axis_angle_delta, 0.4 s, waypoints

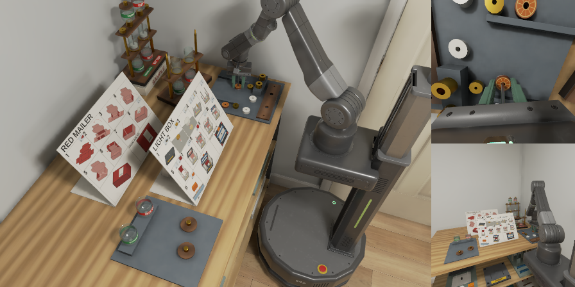R 519 -255 26, 0 1 -100, 98 22 0, 31. Base. Camera 162 1042 1165, 22 -61 -76, -94 -34 0

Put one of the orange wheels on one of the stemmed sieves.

position: 0.0 0.0 0.0; rotation: -0.05 -0.04 -1.00 0.5; gripper: 4.6
base: 0.1 0.0 0.0
